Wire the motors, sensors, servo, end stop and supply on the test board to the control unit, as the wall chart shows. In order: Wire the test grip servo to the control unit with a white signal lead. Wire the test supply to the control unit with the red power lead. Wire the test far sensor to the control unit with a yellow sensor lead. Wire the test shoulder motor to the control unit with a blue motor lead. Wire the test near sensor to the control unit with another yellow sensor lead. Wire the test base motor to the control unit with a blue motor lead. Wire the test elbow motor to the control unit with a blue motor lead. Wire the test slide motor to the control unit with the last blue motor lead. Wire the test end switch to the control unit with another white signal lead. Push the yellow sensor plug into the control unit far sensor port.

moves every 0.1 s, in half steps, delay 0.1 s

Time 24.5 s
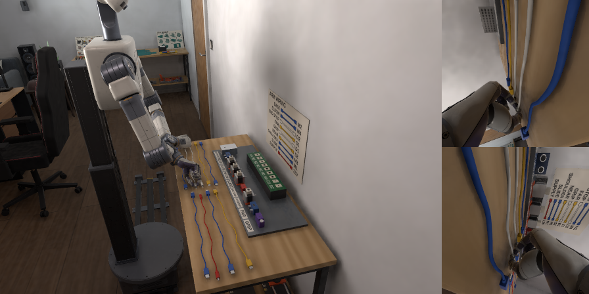C528 R461707544519557420597499523000t515537623i516560624m506544570r490540563l479539556e432640503 L437707643480557580403501475000t515463623i516440625m507456571r490460563l479461557e393639665

Rm500500497r500500497l500500498 Lm500500497r500500497l500500498
Ri503486495m500500497l500500498 Lm500500497r500500497l500500498
Rm500500497r500501497l500501498 Lt502489497m500500497l500500498
Lm500500497r500499497l500499498
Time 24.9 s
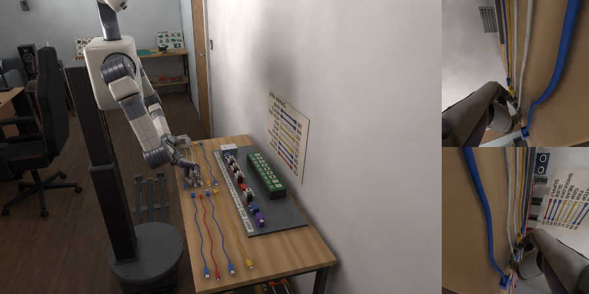C528 R461707544519557420597499523000t515538623i516560624m506544566r490540559l479540553e432640503 L437707643480557580403501475000t515463622i516441625m507456567r490460559l479461554e393639665

R498500499502502501500i502486495m500500497l500501499 L499498497496498499500
R497490501507506498500 L499488496494494494500i503515495m500500497l500499499
R496474505514510494500i502485495m500501498r499501499l500501499 L502472494491490489500
R499454510523516488500t501507498i501491497e486500483 L503454490487484481500t500492497i501509497m500499498r499499499l500499499e481498509
